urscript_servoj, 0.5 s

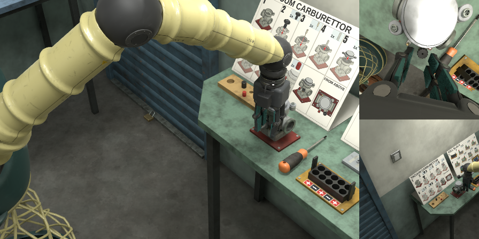R joints 138 21 14 92 -32 -53 -13, 806 -302 100, -1 0 -100, 50 -86 0, 35. Torso joints 511. Camera 175 -1190 1051, 29 70 -65, 90 -42 -5
servoj([2.4136, 0.3714, 0.2418, 1.6121, -0.5608, -0.9208, -0.2247])
rq_move(176)
set_torso([0.511])

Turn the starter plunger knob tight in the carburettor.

servoj([2.3735, 0.4583, 0.3476, 1.5892, -0.7036, -0.9874, -0.6510])
rq_move(254)
